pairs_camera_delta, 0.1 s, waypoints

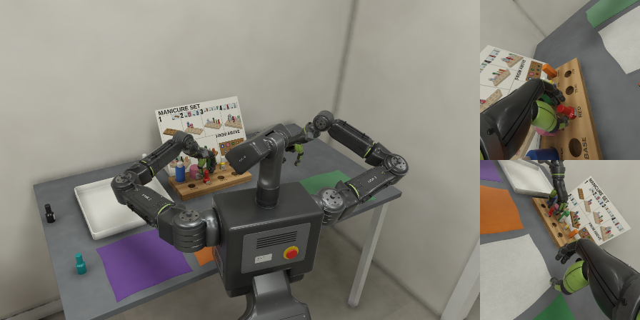R 200 5 1539, -4 87 50, -89 -25 37, 38, tips 15 20 124, 24 73 125, 6 73 125, -10 41 65, -21 39 59. L -141 50 1627, -2 83 56, -66 41 -63, 31, tips 15 -24 125, 24 -69 125, 6 -69 126, -10 -40 66, -21 -39 59. Base. Camera 967, 5 -86 -51

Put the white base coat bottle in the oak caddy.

R: position x=-1 y=+0 z=+0 rotation rx=+0.1 ry=+0.0 rz=-0.1 grip=-1 thumb thumb_x=+0 thumb_y=-1 thumb_z=+0 index index_x=+0 index_y=+1 index_z=+0 middle middle_x=+0 middle_y=+0 middle_z=+0 ring ring_x=+0 ring_y=+0 ring_z=+0 little little_x=+0 little_y=+0 little_z=+0 | L: position x=+0 y=-44 z=-27 rotation rx=+0.4 ry=+0.0 rz=-0.9 grip=+9 thumb thumb_x=+0 thumb_y=+5 thumb_z=+0 index index_x=+0 index_y=-5 index_z=+0 middle middle_x=+1 middle_y=-5 middle_z=+0 ring ring_x=+0 ring_y=+0 ring_z=-1 little little_x=+0 little_y=+0 little_z=+0
